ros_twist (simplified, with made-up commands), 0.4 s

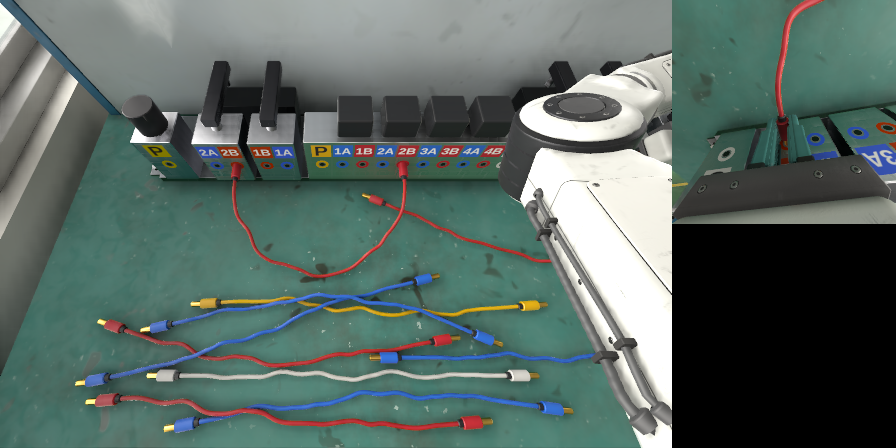R 793 -350 82, 13 0 -99, 0 100 0, 15. Base. Head 0 67. Camera 500 195 544, 39 0 -92, 0 -100 0

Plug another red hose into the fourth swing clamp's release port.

twist: {linear: {x: 0.040, y: 0.000, z: 0.004}, angular: {x: 0.00, y: -0.09, z: 0.00}}
gripper: {position: 0.000}
cmd_vel: {linear: {x: -0.001, y: 0.000}, angular: {z: 0.000}}
head: {pan: 0.00, tilt: 0.00}
